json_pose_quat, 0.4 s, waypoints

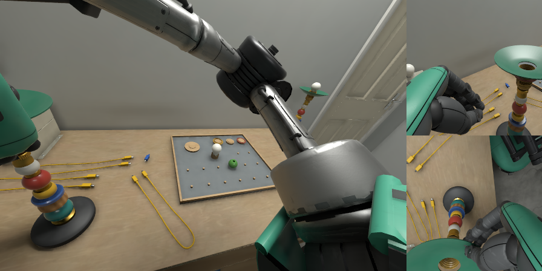R 460 24 331, 82 26 -51, -50 -10 -86, 0, tips 15 40 124, 24 50 125, 6 52 125, -10 43 56, -22 41 51. L 565 209 316, -23 -57 -79, -73 63 -25, 0, tips 14 -43 124, 21 -52 126, 4 -52 125, -12 -51 122, -28 -53 109. Base. Head -41 24. Camera 173 -61 473, 58 -60 -55, -64 -76 15
{"right": {"position": [0.460, 0.024, 0.331], "rotation": [0.408, -0.686, 0.532, -0.282], "gripper": 0.000, "thumb": [0.015, 0.040, 0.124], "index": [0.024, 0.050, 0.125], "middle": [0.006, 0.052, 0.125], "ring": [-0.010, 0.043, 0.056], "little": [-0.022, 0.041, 0.051]}, "left": {"position": [0.565, 0.209, 0.316], "rotation": [0.227, 0.358, -0.875, 0.235], "gripper": 0.000, "thumb": [0.014, -0.043, 0.124], "index": [0.021, -0.052, 0.126], "middle": [0.004, -0.052, 0.125], "ring": [-0.012, -0.051, 0.122], "little": [-0.028, -0.053, 0.109]}, "base": [0.000, 0.000, 0.000], "head": [-0.714, 0.418]}

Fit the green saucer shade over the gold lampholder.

{"right": {"position": [0.459, 0.024, 0.330], "rotation": [0.410, -0.685, 0.533, -0.279], "thumb": [0.021, 0.074, 0.105], "index": [0.018, 0.031, 0.115], "middle": [0.005, 0.036, 0.116], "little": [-0.021, 0.041, 0.051]}, "left": {"thumb": [0.015, -0.045, 0.123], "index": [0.022, -0.050, 0.125], "ring": [-0.012, -0.052, 0.122]}}
